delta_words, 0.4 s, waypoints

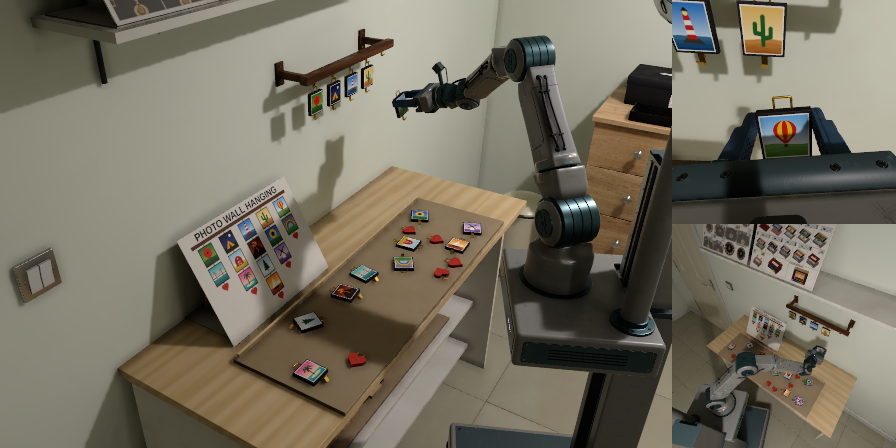R 194 653 1874, -80 24 55, 53 -13 84, 57. Base. Camera 1061, -1 50 86, 100 1 0

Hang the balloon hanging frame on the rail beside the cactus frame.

R left 18 up 62 away 84 tipnear 4 tipleft 7 close 10 B500500500
